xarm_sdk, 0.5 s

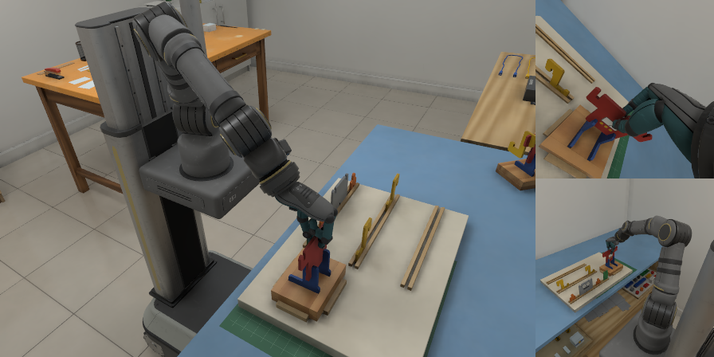R 511 -227 142, 8 1 -100, 100 -4 8, 0, tips 13 28 104, 14 44 106, 6 37 55. Base. Camera 707 -646 586, -47 68 -56, 84 54 -5
arm.set_servo_cartesian([511.3, -227.0, 142.3, 175.4, -0.7, 87.7])
arm.set_gripper_position(0)
arm.move_thumb(12.7, 27.7, 104.3)
arm.move_index(14.0, 43.5, 105.6)
arm.move_middle(5.7, 36.6, 54.7)
base.move(0.0, 0.0, 0.0)

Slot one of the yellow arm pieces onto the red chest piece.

arm.set_servo_cartesian([515.7, -213.1, 180.1, 175.4, -0.7, 87.7])
arm.set_gripper_position(183)
arm.move_thumb(12.6, 18.6, 104.5)
arm.move_index(12.6, 59.1, 105.0)
arm.move_middle(5.7, 36.6, 59.7)
base.move(0.1, -0.1, 0.0)
